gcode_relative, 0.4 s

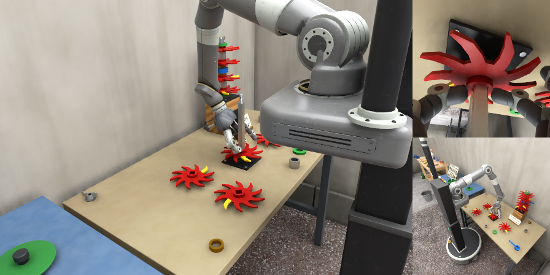R 420 -258 58, -48 -10 -87, 23 -97 -1, 30, tips 0 -30 160, 30 94 177, 0 23 160, -30 94 176. Base. Camera -100 721 601, 53 -75 -41, -83 -56 -6

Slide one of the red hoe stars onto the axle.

G91 G1 X0.1 Y-0.5 Z7.0 A0.0 B0.0 C0.0 S37.1
M100 (thumb) 0.0 -20.7 9.6
M100 (middle) 0.0 26.1 12.5
